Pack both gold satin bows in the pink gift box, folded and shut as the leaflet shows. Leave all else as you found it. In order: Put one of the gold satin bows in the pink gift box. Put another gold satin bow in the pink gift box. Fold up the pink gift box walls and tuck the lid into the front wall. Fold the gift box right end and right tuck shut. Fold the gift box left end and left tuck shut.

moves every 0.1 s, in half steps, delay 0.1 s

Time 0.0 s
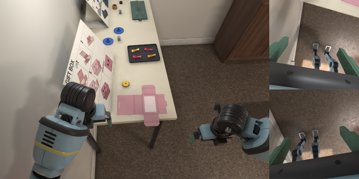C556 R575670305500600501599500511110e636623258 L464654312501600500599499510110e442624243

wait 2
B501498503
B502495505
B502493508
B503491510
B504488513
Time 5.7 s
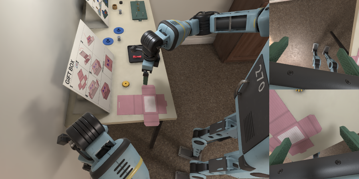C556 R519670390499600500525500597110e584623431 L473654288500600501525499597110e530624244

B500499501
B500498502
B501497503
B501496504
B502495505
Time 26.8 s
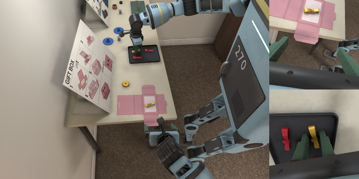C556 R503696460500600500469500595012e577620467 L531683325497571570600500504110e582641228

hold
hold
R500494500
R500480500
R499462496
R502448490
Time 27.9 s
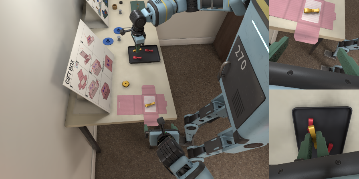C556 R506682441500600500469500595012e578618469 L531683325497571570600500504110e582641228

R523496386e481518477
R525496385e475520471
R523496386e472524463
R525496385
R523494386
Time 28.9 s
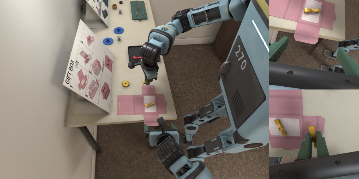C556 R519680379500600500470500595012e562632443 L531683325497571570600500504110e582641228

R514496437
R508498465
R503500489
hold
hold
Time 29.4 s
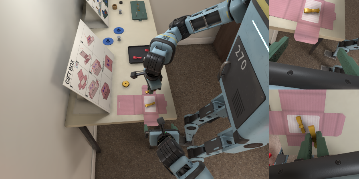C556 R522679370500600500470500595012e560634436 L531683325497571570600500504110e582641228

R500500500
R500508500
R500522500
R500538500
R500556500e509512497
R500560500e509512497
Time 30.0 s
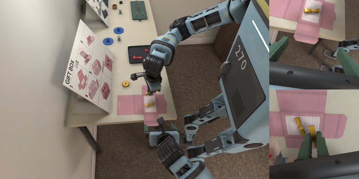C556 R521687370500600500470500595012e562636435 L531683325497571570600500504110e582641228

R500552500
R500538500 L500500503
R500524500 L500502506
R501510499500500500520 L501504513
L502506520
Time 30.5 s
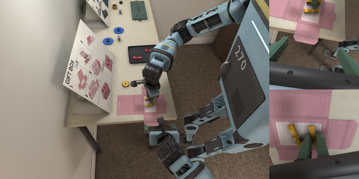C556 R521696370500600500470500595012e563639434 L531683325497571570600500504110e582642229

R500494500 L502508526
R500482500 L502508528
R496468499 L502510528
R486454494497502500500 L501510527
R466456482492506500500 L501510527
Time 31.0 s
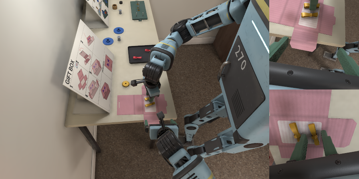C556 R521692369500600500470500595032e562637435 L532685333497571570600500504110e581646234

R443474469486510503500 L502508528
R422490459480514502477 L504510527501500499500
R408500450477516502500 L504510527
R402506447476518504500 L502510528
R399506447474518505500 L502508528
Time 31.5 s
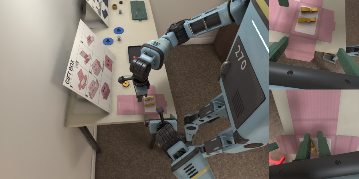C556 R499687358497598481483518597008e555635423 L532688341497570571600499504110e579649241

R402506450474518505500 L502508526
R406506451476516504500 L502508526
R422504459480514505500 L501506521
R444502471487510504500 L503506514
R468502484491506503500 L503504509
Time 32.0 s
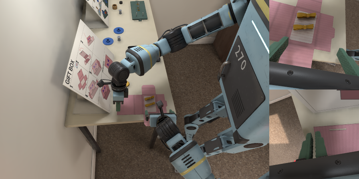C556 R477688346491593463495537593008e548629406 L533690347497570571600499504110e579651246

hold
hold
hold
R499526501501500499500 L498516510
R497548503503502497500 L497532520
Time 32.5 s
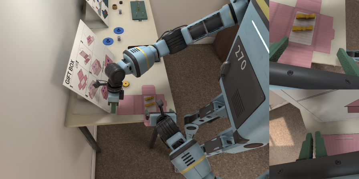C556 R475690346490592462496538592008e547628403 L533692348497570571600500504110e579652247

R499542501 L498532516
R500522500 L500522506
R506508500 L501518501
R511506500 L500518500500500500488
R511508500 L496518499
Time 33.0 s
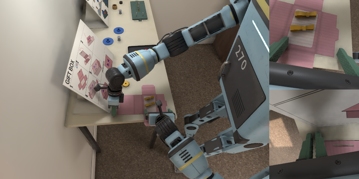C556 R475695346490592463496537593008e548629401 L532696351497570572600500504110e579653249

L490518498497500497500
R506502500 L487514498497500491500
R506492500 L490510496496498484500
R504480501e497498520 L492506494498498477500
R506470500 L490504496496498473500
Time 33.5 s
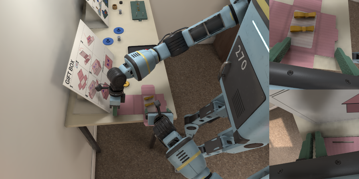C556 R476693346490592463496537593008e548630403 L532695351503569573600492503099e576652251

R511466500 L490502496496498473500
R517464500500498494500 L490502496496498473500
R517466500 L493506496496498482500
R514474500500498494500 L496512496497498494500
R500492500500500497500 L499520496497498508500
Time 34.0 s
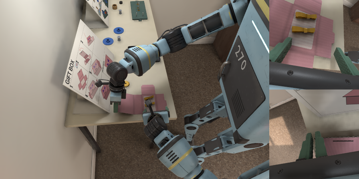C556 R479684346492592463496537593008e548629408 L531693351513567573598478502096e572651253

R483508500499502501500 L501524496497498520500
R476522498 L504512496495498518500
R479532498 L507500496496498513513
R489538500 L509496497497498508500
R494536500501500501500 L507496499
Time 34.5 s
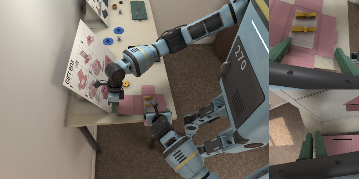C556 R474691346491592462497538593008e547628403 L532694350501570572600494504110e577652250

R499522501 L506500500
R500508500 L503500500500500500500
hold
hold
L500502500
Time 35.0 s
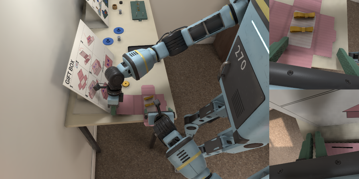C556 R474694346491592463496537593008e547628401 L532694350501570571600495504110e577652249

hold
hold
R501500499 L500514500500500506500
R500500497 L499526499498500510500
R500500497499498499500 L501524499498500507500
L501520499
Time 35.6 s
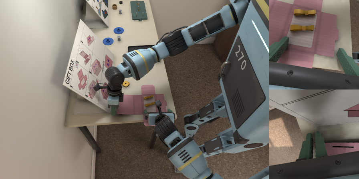C556 R475694345491592462496537593008e547627400 L532696351496570572600501505109e579653249

R503500500500500500500
R507496502 L500518497497500497490
R511484503 L497518497
R516472502 L492518497497498497497
R524464502500498494500 L489516497497498491500
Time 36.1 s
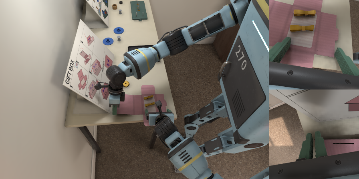C556 R477688345490592462496538593007e548629405 L532696351497569573600500504100e578653249

R535462502500496489500 L489512497496498484496
R545470501502494484500 L489506497496498476500
R552482502502494484500e505506526 L485504495498498472493
R564500503502496487500e516518534 L485504495496498470500
R568506504 L483504494496498470491
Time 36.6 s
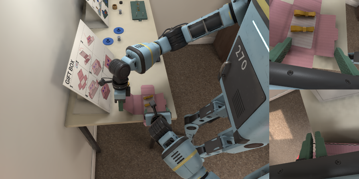C556 R490681346499593463496537593007e550631413 L531694351512567573598479503093e573651252

R571516504 L482504495496498470500
R566528503 L482506495498498474490
R537524501 L485508495496498482500
R511528500 L485514495495498491490
R492532500500500497500 L487520496494498508500
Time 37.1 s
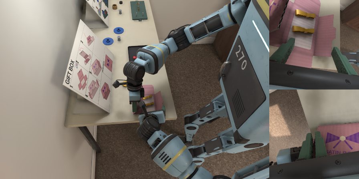C556 R501688346501593463496537593008e557638419 L528692351523564573593464503077e568650256

R480536500 L492526497497498525493
R477534500 L493530496495498532500
R479532498 L493530496494498534493
R486526500 L493530496495498532500
R497528500 L492528497497498528500
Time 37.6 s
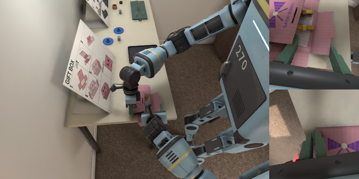C556 R497694346502593462496538593007e556638414 L528695350505569573599489504068e573651252

R506524500 L492524497495498515500
R511524500
R513524502 L487518498494500500506
L487518498494500500500
R508510500 L486518497496498499505
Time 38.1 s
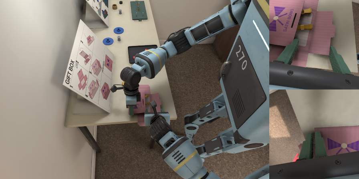C556 R497695346500593462496538593007e557639415 L528696351500569573600497503066e575652251

R510500502 L486518497496496499500
R511488500 L485518495496496499508
R510482502
R507478502 L493518496496498499514
R510478502
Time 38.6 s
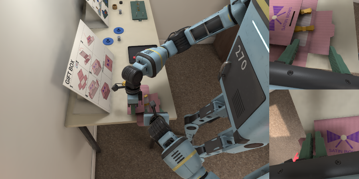C556 R500691346501593463496537593008e557639417 L527696350498569573600498504077e575652251

R508486500 L500516497496498496488
hold
hold
L497500500500500500500
hold
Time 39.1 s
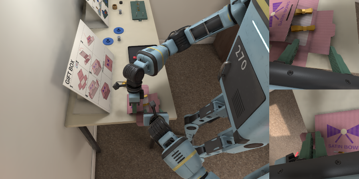C556 R501689346501593463496537593008e558639418 L526696350497569573600499504064e575652251

R500500500
hold
hold
R507482510500502500500 L501506499497502494500
R517462520 L501508499496504490500
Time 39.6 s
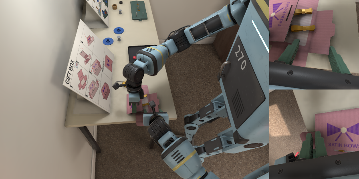C556 R502686348501593463497537593008e558639420 L526696350500569572600496503064e574652251

R532460528 L501510499
R548472529 L501512499
R553492527
R550512524
R532530516
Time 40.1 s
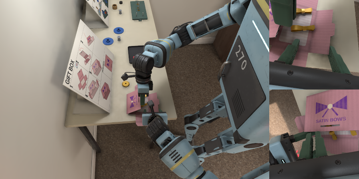C556 R514682354501593463497537593008e565641431 L526696350501570572600496503064e573651252

R513540507
R500540503
R494532500
R492518500
R489502500
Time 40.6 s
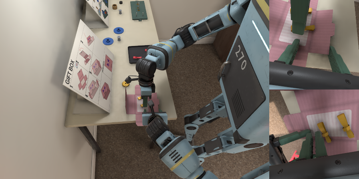C556 R514690355501593463497537593008e568644431 L526696350501570572600496503064e573651252

R484486501
R483478500
R476470498
R470466498
R465466498
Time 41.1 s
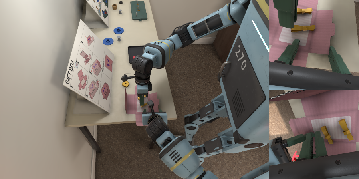C556 R509684355501593463497537593008e563641429 L526696350501570572600496503064e573651252

R458470499
R449474499
R441480499
R435490499
R436500497
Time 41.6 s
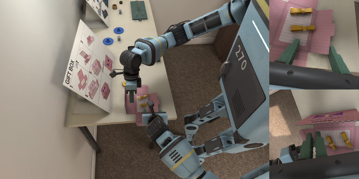C556 R494677355501593463497537593008e554634423 L526696350501570572600496503064e573651252

R442510497
R452514499
R470510501
R487498501
R499478501
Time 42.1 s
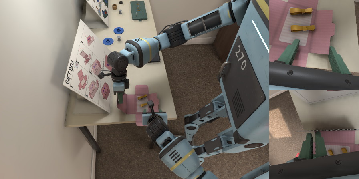C556 R484679355501593463497537593008e549630416 L526696350501569572600496503064e573651252

R501460499
R496460490
R489472480
R481506471 L501500499
R475540471 L501488499
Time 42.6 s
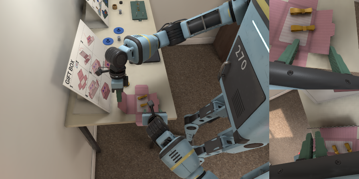C556 R482672351501593463497537593008e546627413 L526696350501570571600495503064e573651252

R486562474 L500486500
R503572480 L497492500499500499540
R530590488e520530489 L486502500499500499540
R548596498 L470508501500500500532
R521544502 L479502504
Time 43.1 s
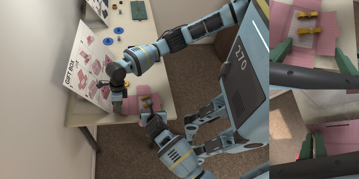C556 R484691346501593463497537593008e549631407 L524694350503570571600493502108e571651253

R507512502
hold
hold
hold
hold
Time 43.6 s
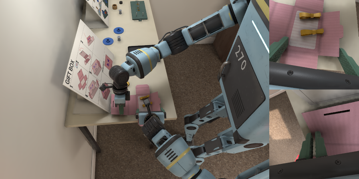C556 R485693346501593463497537593008e550632407 L523694351503570571600494502110e570650253

hold
R499502501
hold
hold
hold
R503470494500498500500
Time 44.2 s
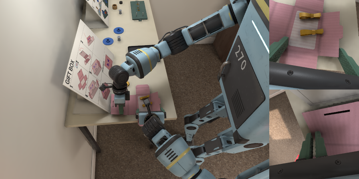C556 R485692347501593463497537593008e550632407 L523694351503570571600494502110e570650253

R503438489
R490422490500498500500
R476424495 L501500499
R453436498499502504500 L509500497500496500500
R436458497498504510500 L516500496500492500500
